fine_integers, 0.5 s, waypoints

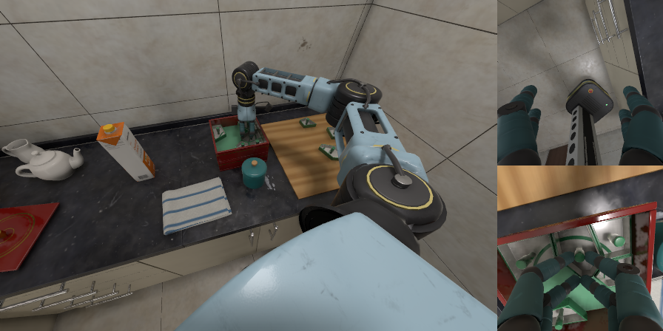R 515 -380 851, -2 1 -100, -80 60 2, 12, tips 19 -14 130, 19 13 131, -19 7 129, -19 -7 129. L 289 406 940, 0 0 -100, 67 -74 0, 112, tips 19 66 131, 19 -66 131, -19 -66 131, -19 66 131. Base. Head -40 52. Camera 110 -48 1299, 47 -40 -78, -64 -77 0
51495,-37971,85142,14060,-27976,-272,1166,1853,-1444,13050,1857,1342,13077,-1857,741,12888,-1857,-749,12871,28883,40619,94006,29313,11275,29,11170,1857,6610,13105,1857,-6607,13104,-1857,-6608,13104,-1857,6612,13102,0,0,0,-6990,9000

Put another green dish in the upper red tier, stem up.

51443,-37981,87474,14059,-27972,-267,1575,1853,-1652,13034,1857,1568,13052,-1857,1569,13088,-1857,-1577,13071,28870,40618,94010,29309,11274,28,11170,1857,6610,13104,1857,-6607,13104,-1857,-6608,13104,-1857,6613,13102,-2,-10,1,-6984,9000
